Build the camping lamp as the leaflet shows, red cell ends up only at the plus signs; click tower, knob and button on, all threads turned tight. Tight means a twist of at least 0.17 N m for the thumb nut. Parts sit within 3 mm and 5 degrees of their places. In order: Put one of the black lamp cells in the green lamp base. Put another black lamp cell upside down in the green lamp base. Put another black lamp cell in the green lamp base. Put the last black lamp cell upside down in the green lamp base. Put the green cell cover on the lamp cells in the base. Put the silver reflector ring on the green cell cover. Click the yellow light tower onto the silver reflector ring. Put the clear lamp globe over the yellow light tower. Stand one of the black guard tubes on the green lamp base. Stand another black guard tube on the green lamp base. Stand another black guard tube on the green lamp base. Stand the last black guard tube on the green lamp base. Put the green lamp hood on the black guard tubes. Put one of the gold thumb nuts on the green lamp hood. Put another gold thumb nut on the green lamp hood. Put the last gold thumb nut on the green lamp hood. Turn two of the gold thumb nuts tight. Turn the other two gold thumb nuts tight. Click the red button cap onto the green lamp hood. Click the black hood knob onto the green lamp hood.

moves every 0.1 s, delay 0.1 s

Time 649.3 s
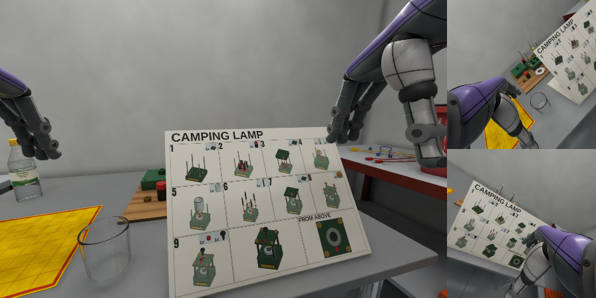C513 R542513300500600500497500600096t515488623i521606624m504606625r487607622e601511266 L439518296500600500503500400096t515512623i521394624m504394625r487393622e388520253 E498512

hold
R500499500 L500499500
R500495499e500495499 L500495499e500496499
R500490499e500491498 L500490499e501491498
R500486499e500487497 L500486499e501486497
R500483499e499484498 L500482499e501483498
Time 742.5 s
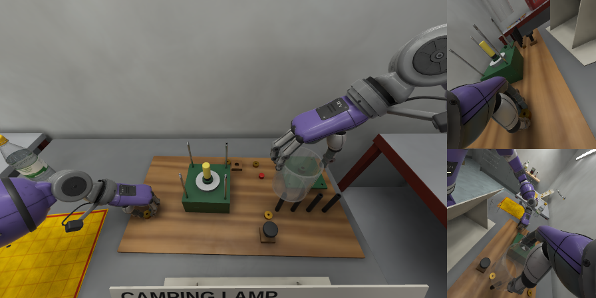C548 R535573307501600499401501511078t515502625i524594626m506595625r490542556e614531263 L441637305500600500406500467015t515473625i524441626m506444626r490457556e381560243 E500547

R446483519501519501500e473483536
R445483519501520501500e467480537
R446485519501520501500
R448488519501519500500
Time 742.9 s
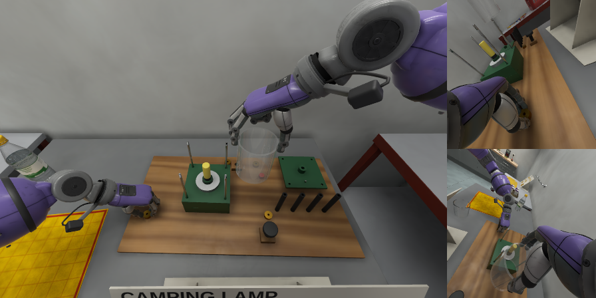C548 R513566314501600499408501538078t515502625i524594626m506595625r490542556e601523278 L441637305500600500406500467015t515473625i524441626m506444626r490457556e381560243 E500547

R449494519501519500500
R456505516501517501500 Lm499507497
R466518512501513501500e468499519
R478527508501508500500e478507512
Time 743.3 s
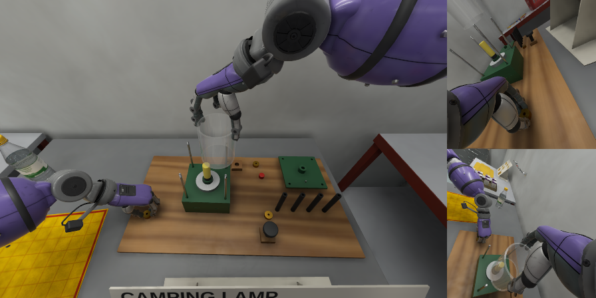C548 R493565321500600499420501560078t515502625i524594626m506595625r490542556e584519290 L441637305500600500406500467015t515473625i524441626m506444626r490457556e381560243 E500547

R488531505501504500500e489512508
R496531503e494515505
R499529501
R500529500
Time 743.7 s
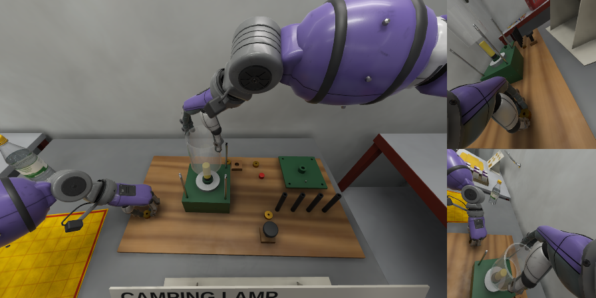C548 R488577323500600500424500565078t515502625i524594626m506595625r490542556e581525292 L441637305500600500406500467015t514473625i524441626m505444626r490457556e381560243 E500547

R501529500
R500528500
R500527500
R500521500
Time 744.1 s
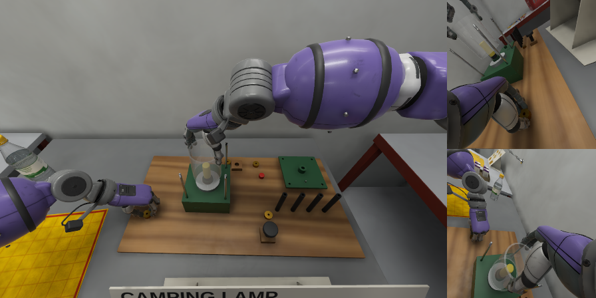C548 R488590323500600500424500564078t515502625i524594626m506595625r490542556e580532293 L441637305500600500406500466015t514473625i524441626m505444626r490457556e381560243 E500547

R500509500
R500502500t502515500i498491501r500501499
hold
hold
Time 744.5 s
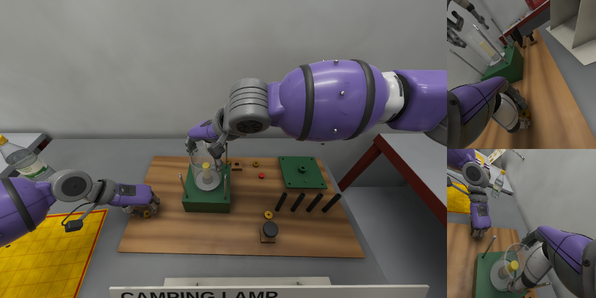C548 R488593323500600500424500565078t516502625i523594626m506595625r490543556e580534293 L441637305500600500406500467015t514473625i524441626m505444626r490457556e381560243 E500547

hold
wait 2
R500502500e500498500
R500504500500501500500t499516500i500492501m500493500e500499500
R500505500
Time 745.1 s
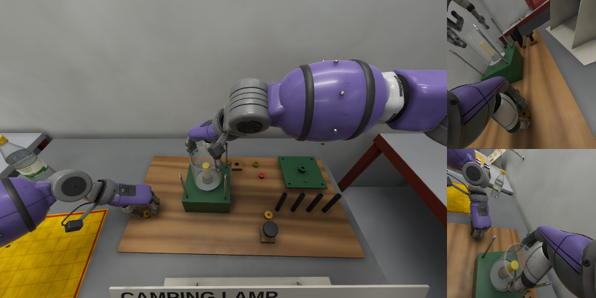C548 R488594323500600500424500565078t516502625i523594626m506595625r490543555e580534293 L441637305500600500406500467015t514473625i524441626m505444626r490457556e381560243 E500547

R500505500
R500505500
R500505500
R500506500
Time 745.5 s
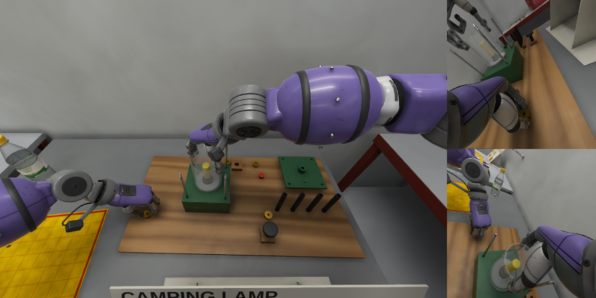C548 R488597323500600500424500565078t515502625i524595626m506595626r490543555e580535293 L441637305500600500406500467015t514473625i524441626m505444626r490457556e381560243 E500547

R500507500
hold
hold
hold
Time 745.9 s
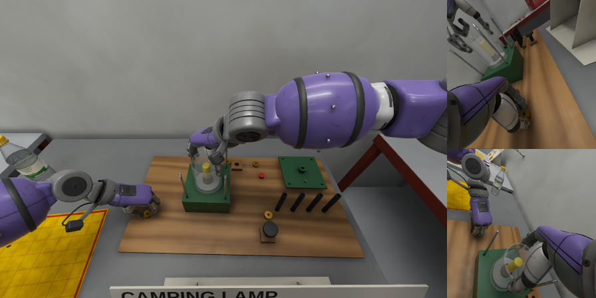C548 R488599323500600500424500565078t515502625i524595626m506595626r490543555e580536293 L441637305500600500406500467015t514473625i524441626m505444626r490457556e381560243 E500547

R499500499
hold
R499500499
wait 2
Rt500508500i500496500m500496500
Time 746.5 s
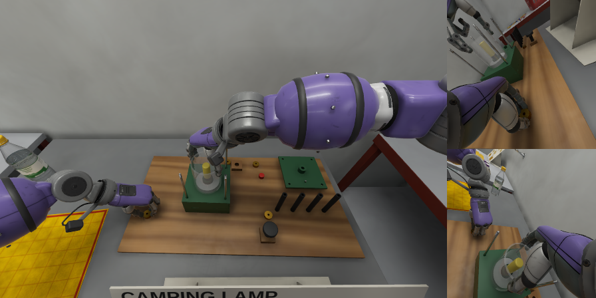C548 R488599323500600500424500565082t515500624i524596626m506597626r490543555e580537293 L441637305500600500406500467015t514473625i524441626m505444626r490457556e381560243 E500547

Rt501500500i500499500m500499500
Rt500499500i500501500m500501500
Rt500499500i500502500m500502500
Rt500499500i500503500m500503500
Rt500499500
Ri500500501m500501500 Li498512495
Rt500497500i500499500r500499503
R500499500r500499505
R500498500r500499505
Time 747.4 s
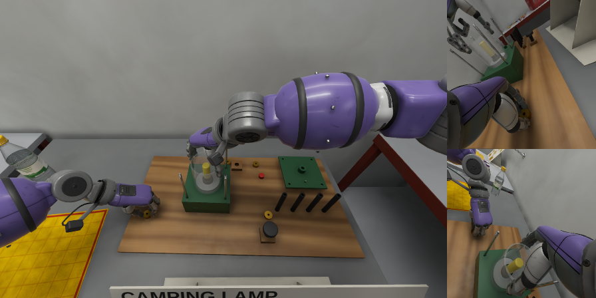C548 R488599323500600500424500565085t515497624i524597626m506598626r490543557e580536293 L441637305500600500406500466015t514473624i524441625m505444626r490457556e381560243 E500547

R500491500i500501500r500499505
R500478500r500499505
R509471497r500499504
R525474494500499501500r500499503e525483487
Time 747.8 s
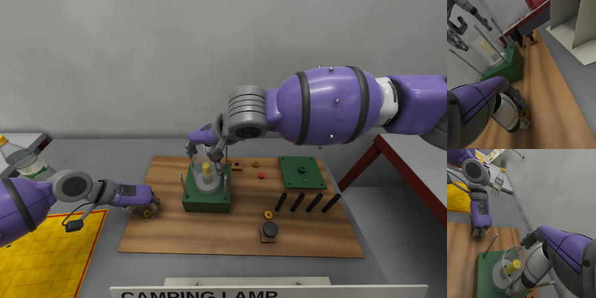C548 R489591322500600500424500565087t515496624i524598626m506598626r490541564e581532293 L441637305500600500406500466015t514473624i524441625m505444626r490457556e381560243 E500547

R541487490500498501500e541490477
R552503487500497501500e550501468
R556515485501497501500e550508462
R557519485501497502500e548509456
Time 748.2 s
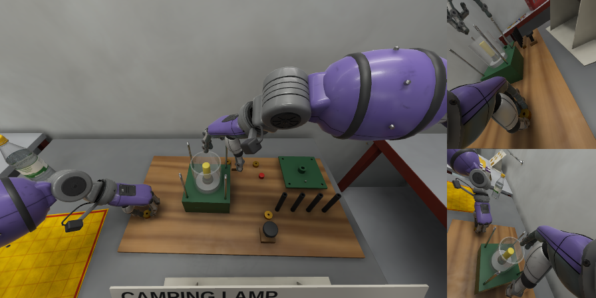C548 R506589318498600501422498563087t515496624i524598626m506598626r490540566e600532280 L441637305500600500406500466015t514473624i524441625m505444626r490457556e381560243 E500547

R557518486
R557518486500498501500
R556519486501497501500
R552520487501497501500
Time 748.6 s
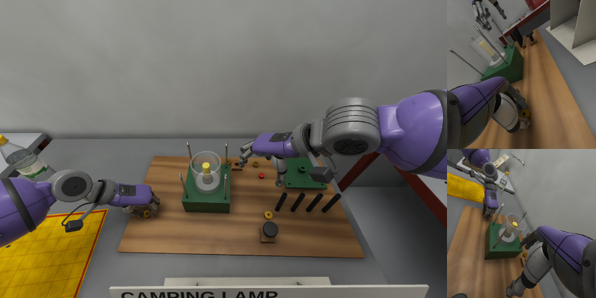C548 R529597312496600503420495560087t515496624i524598626m506598626r490540566e617535259 L441637305500600500406500466015t514473624i524441625m505444626r490457556e381560243 E500547

R540524490
R522527495500499500500
R508523498
R502512500
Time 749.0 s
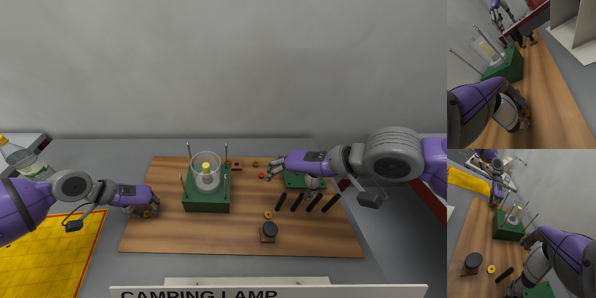C548 R543607309495600503419494558087t515496624i524598626m506598626r490540566e621538249 L441637305500600500406500466015t514473624i524441625m505444626r490457556e381560243 E500547

hold
hold
hold
hold
R500502500t500506500i500496500m500495500
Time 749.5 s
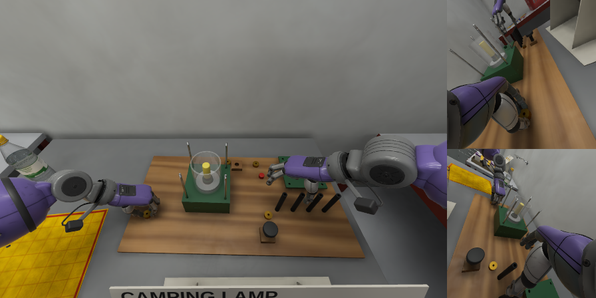C548 R544609308495600503419494558087t515496624i524598626m506598626r490540566e621538250 L441637305500600500406500467015t514473624i524441625m505444626r490457556e381560243 E500547

R500503500t500512500i500490500m500489500
R500504500t500512500i500490500m500489500
R500503500t500512500i500490500m500488500
R500503500t500512500i500490500m500488500
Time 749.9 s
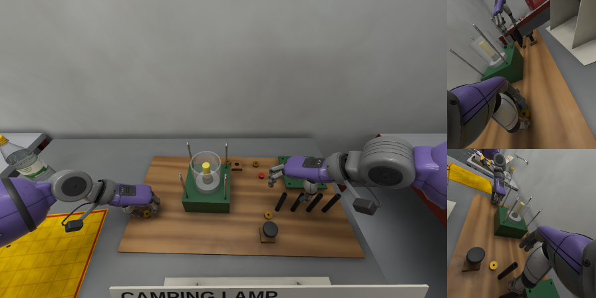C548 R544610308495600503419494558062t515509624i524586626m506586626r490540566e621539250 L441637305500600500406500467015t514473624i524441625m505444626r490457556e381560243 E500547

R500503500t500511500i500490500m500488500
R500504500t500510500i500489500m500488500
R500504500t500509500i500487500m500487500 Lt504480494m501507497
R500503500t500509500i500487500m500487500
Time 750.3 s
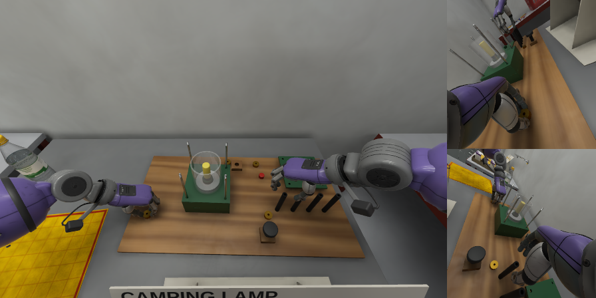C548 R544611308495600503419494558037t515521624i524574626m506572626r490540566e621539250 L441637305500600500406500467015t514473624i524441625m505444626r490457556e381560243 E500547

R500503500t500510500i500486500m500488500
R500503500t500510500i500493499m500494499
R500504500t500504500m500498499
R500503500t500501499i500497499m500497499r500500499
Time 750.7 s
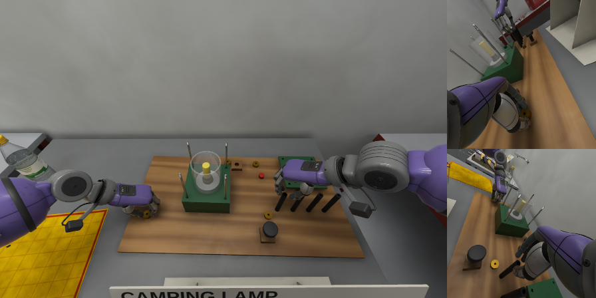C548 R544613308495600503419494558012t515533625i524560625m506559625r490540566e620540251 L441637305500600500406500466015t515473625i524441625m507444626r490457556e381560243 E500547

R500503500t500501500i500498500m500498500r500500501
R500503500t500502499i499500500m501500500r500500499e499497503
R500504500t500503500i500501500m500501500
R499503500t500501500i500499500r500500501
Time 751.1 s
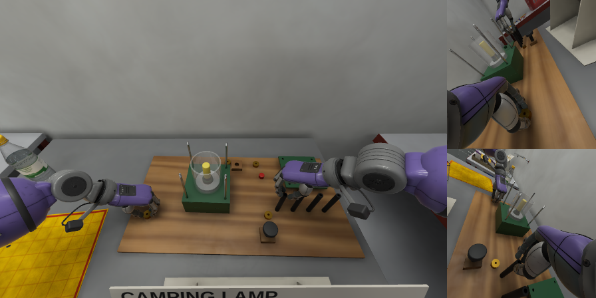C548 R544614308495600503419494558009t515534624i523559625m506558625r490540566e620539251 L441637305500600500406500466015t515473625i524441625m507444626r490457556e381560243 E500547

R500504499i500499500m500499500r500500501
R500503500t500501500r500500499
R500503500m500498500r500500497
R500503500t500502500i500499500
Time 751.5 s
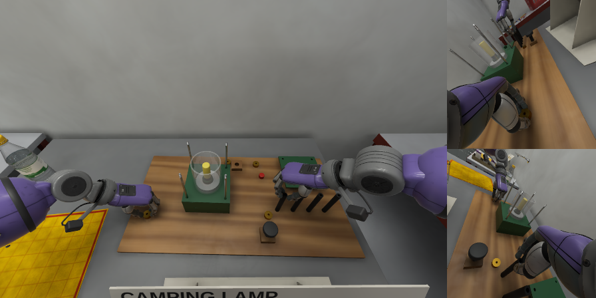C548 R544615308495600503419494558009t515534624i523558625m506558625r490540565e620539252 L441637305500600500406500467015t515473625i524441625m507444626r490457556e381560243 E500547

R500504500
R500504500r500501499
R500504500t500503499i500498500m500498500
hold
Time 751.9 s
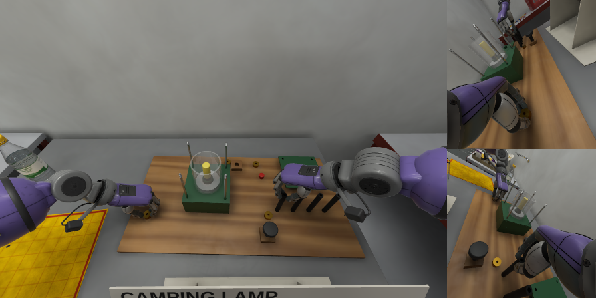C548 R543617308495600503419494558008t515535624i524558625m506557625r490541563e620540252 L441637305500600500406500467015t515473625i524441625m507444626r490457556e381560243 E500547

hold
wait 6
R500499500
R500496500
R500484500
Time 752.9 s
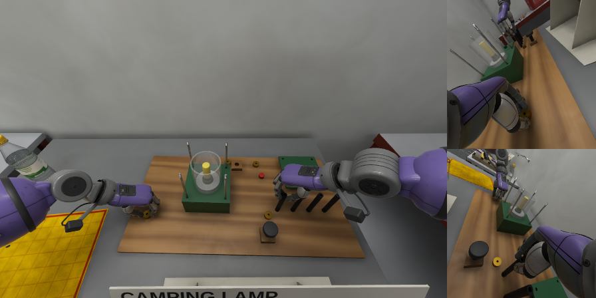C548 R544616308495600503419494558007t515535624i524558626m506556626r490541563e620540252 L441637305500600500406500467015t515473625i524441625m507444626r490457556e381560243 E500547

R499471501
R492460505
R485455511500499499500
R473454518499498500500t500502500
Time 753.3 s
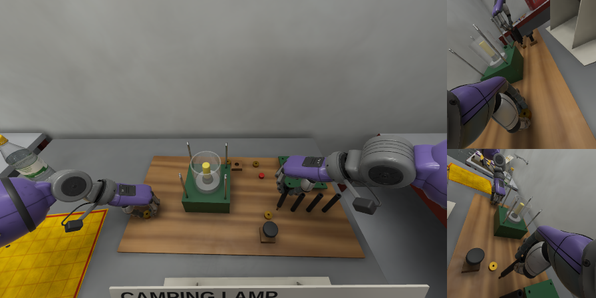C548 R542604310495600504419494558007t515535624i524558626m506556626r490541563e620536252 L441637305500600500406500467015t515473625i524441625m507444626r490457556e381560243 E500547

R465460524499497500500e482482537
R460462528
R461464528500498500500t501502499m500499499
R461463527501498500500t500501499
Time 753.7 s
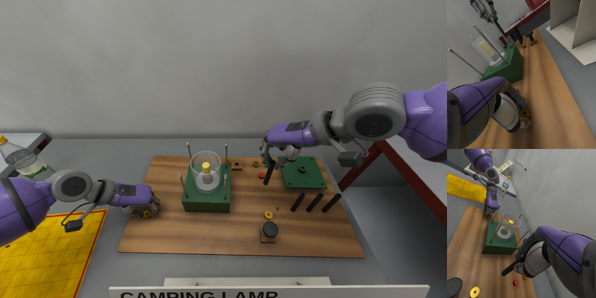C548 R526585321495600503417495555007t515535625i524558626m506556626r490541563e611529268 L441637305500600500406500467015t515473625i524441625m507444626r490457556e381560243 E500547

R460462527501497500500r500499501
R461464527t500502500
R462466526500498501500t500503500e465483529
R468474522500498501500e468485522
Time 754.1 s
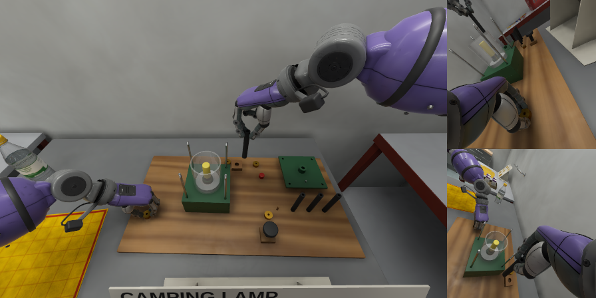C548 R511571331495600503415495552007t515534624i524557626m506556625r490540563e597522282 L441637305500600500406500467015t515473625i524441625m507444626r490457556e381560243 E500547

R477485516r500501499
R488494509501499500500t500502499
hold
R500500500t500501499r500500501
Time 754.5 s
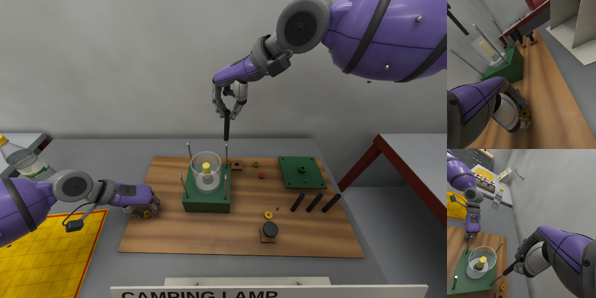C548 R503566337495600502414495550007t515535624i524557626m506556625r490541563e590520286 L441637305500600500406500466015t515473625i524441625m507444626r490457556e381560243 E500547

hold
Rt500503500
hold
Rt500503499r500500499
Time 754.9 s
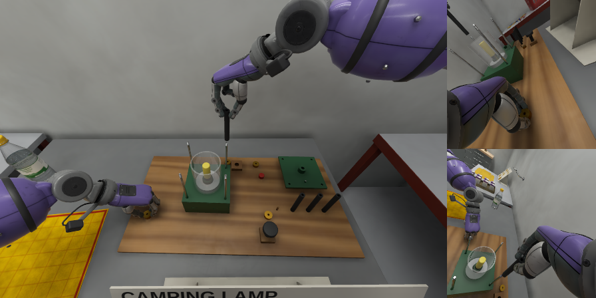C548 R503566337495600503414494550007t515535624i524557626m506556625r490541564e590520286 L441637305500600500406500467015t515473625i524441625m507444626r490457556e381560243 E500547

hold
Rt500502499
hold
hold
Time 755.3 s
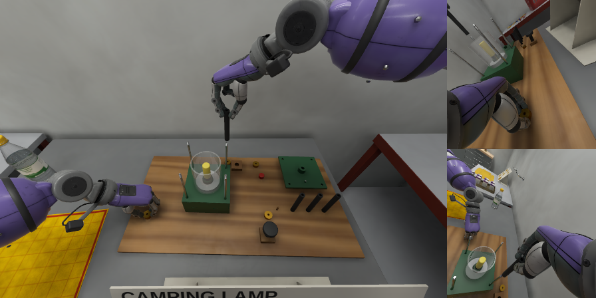C548 R503566337495600503414494550007t515535624i524557626m506556625r490541563e590520286 L441637305500600500406500467015t515473625i524441625m507444626r490457556e381560243 E500547

R500503501498500501500
R500506503496500502500
R500506502
hold
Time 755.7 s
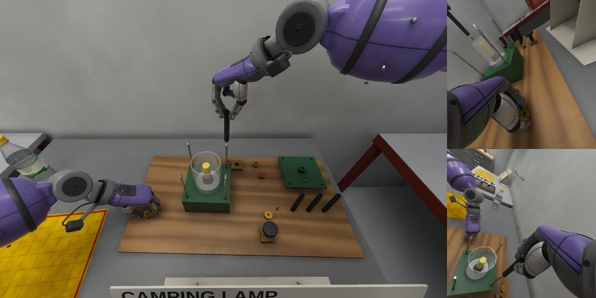C548 R503568337493600500414494551007t515535624i524557626m506556625r490541563e590522287 L441637305500600500406500467015t515473625i524441625m507444626r490457556e381560243 E500547

hold
hold
hold
R501501500499500500500 Li498511496
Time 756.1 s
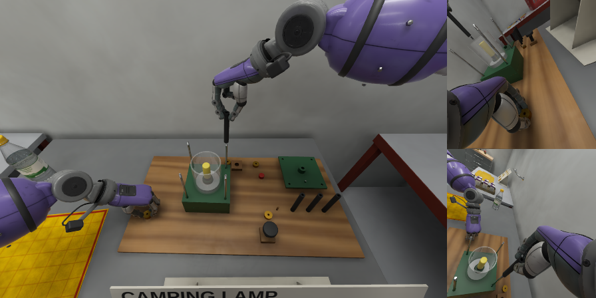C548 R503568337493600499414494551007t515535624i524557626m506556625r490541563e590522287 L441637305500600500406500466015t515473625i524441625m507444626r490457556e381560243 E500547

R501503499
R500504500
R500505500
R500505500
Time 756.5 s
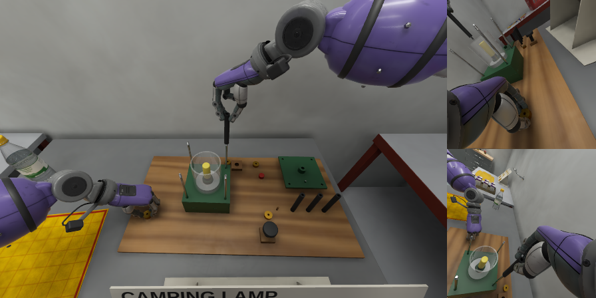C548 R503569337493600499414495551007t515535624i524557626m506556625r490541563e590522287 L441637305500600500406500466015t515473625i524441625m507444626r490457556e381560243 E500547

R500506499500502500500
R500506500500508500500
R500506500500514500500
R500505499500518500500
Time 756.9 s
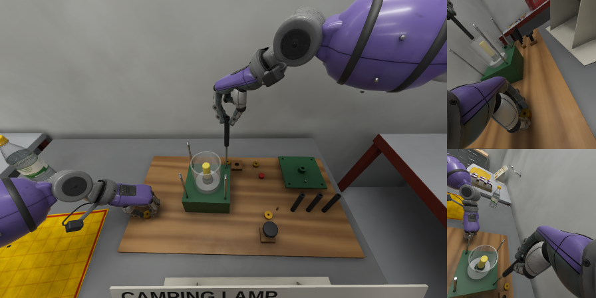C548 R503572337493600499422495562007t515535624i524557626m506556625r490541563e591522286 L441637305500600500406500467015t515473625i524441625m507444626r490457556e381560243 E500547

R500505499500517500500
R500503500500511500500e499493499
hold
hold
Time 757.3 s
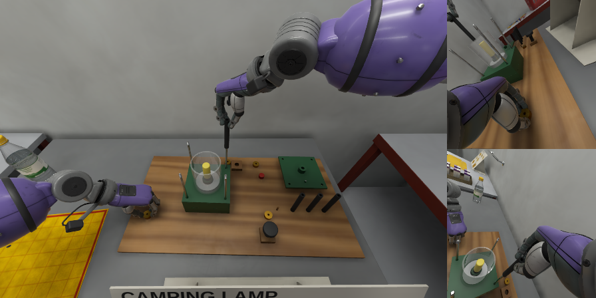C548 R503573337493600500431495572007t515535624i524557626m506556625r490541563e590519286 L441637305500600500406500467015t515473625i524441625m507444626r490457556e381560243 E500547

hold
R500503500501492500500t500505499i499497499m500498500r500500499
R500507500500486500500r500500498
R500515501500487500500m500498499r500500498
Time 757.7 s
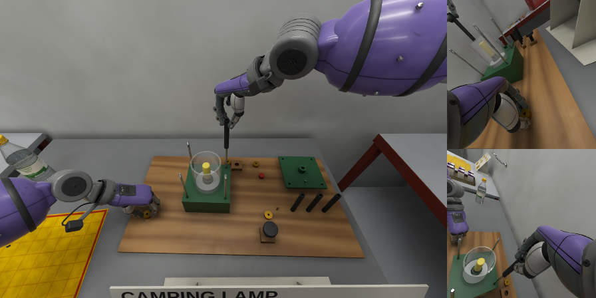C548 R503574337493600500424495565006t515535624i524557626m506556626r490541562e591521286 L441637305500600500406500467015t515473625i524441625m507444626r490457556e381560243 E500547

R500521501500492500500t500503499
R500525500500495500500i500498499m500499499
R500527500500495500500t500502500r500500501
R500527500500495500500e497512503
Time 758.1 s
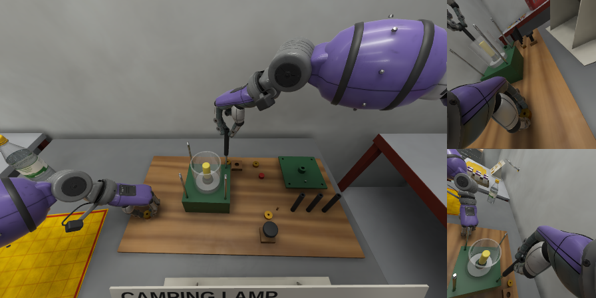C548 R503584337493600499418495557007t515535624i524557625m506556625r490541561e590528287 L441637305500600500406500467015t515473625i524441625m507444626r490457556e381560243 E500547

R500526500500495500500t500504499
R500525500500496500500t500503499m500499500
R500523500500497500500
R500518500500498500500t500502500i499499500m500499500r500500501
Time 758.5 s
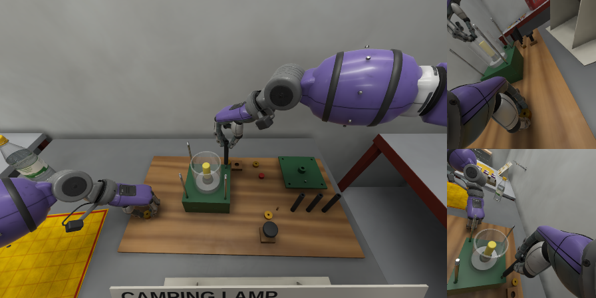C548 R503595337494600499415495552007t515535624i524557625m506556625r490541562e589533288 L441637305500600500406500467015t515473625i524441625m507444626r490457556e381560243 E500547

R500515500
R500509500t500501500i500499500r500500501
Rr500500501
Rt500501499
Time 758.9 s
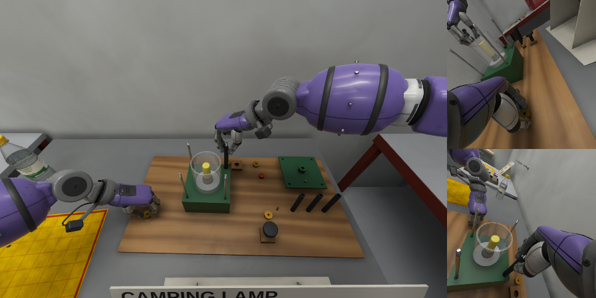C548 R503599337493600499414495551007t515535625i524557626m506556625r490541563e589535289 L441637305500600500406500466015t515473625i524441625m507444626r490457556e381560243 E500547

Rr500499501
hold
Rt500501500i499500500m500500499r500501500
R500499500t500500501i500501500m500501500r500501499
Rt500499500i500502500m500502500
Rt500498500i500502500m500502500
Rt500497500i500503500m500503500
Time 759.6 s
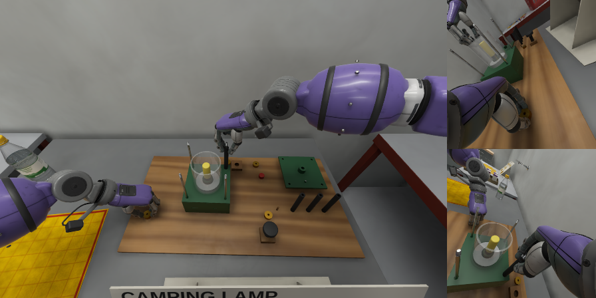C548 R503599337493600499414495551010t515534625i524559626m506557625r490541563e589535289 L441637305500600500406500467015t515473625i524441625m507444626r490457556e381560243 E500547

Rt500494500i500505500m500507500r500500501
Rt500490500i500510500m500511500r500499502
Ri500509500m500510500r500499502
Rt500495500r500499502
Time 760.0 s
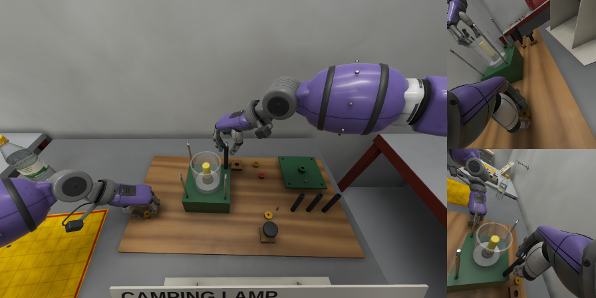C548 R503599337493600499414495551026t515526625i524567626m506566625r490541564e589535289 L441637305500600500406500467015t515473625i524441625m507444626r490457556e381560243 E500547

hold
hold
hold
R500499500
R500496500
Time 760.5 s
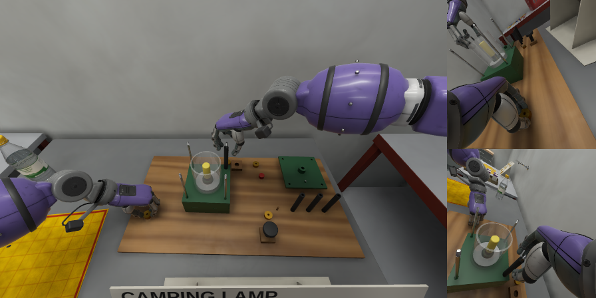C548 R503598337493600499414495551033t515523625i524570626m506570625r490540566e589535288 L441637305500600500406500467015t515473625i524441625m507444626r490457556e381560243 E500547

R500486500
R502475499e503484498
R509467495
R518467490501501500500
